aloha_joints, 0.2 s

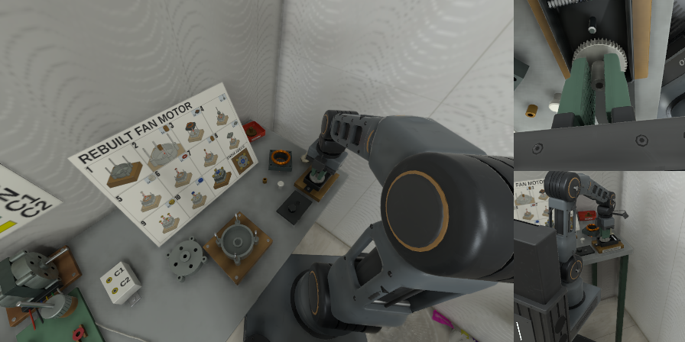R joints 3 -1 124 0 57 37, 394 -17 71, 0 0 -100, -64 -77 0, 13. Torso joints 350. Base. Camera 15 169 551, 62 2 -79, 4 -100 0
[0.051, -0.023, 2.156, 0.002, 1.004, 0.642, 0.13, 0.350, 0.000, 0.000, 0.000]

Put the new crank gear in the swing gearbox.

[0.052, -0.006, 2.174, 0.002, 0.969, 0.642, 0.09, 0.350, 0.000, 0.000, 0.000]
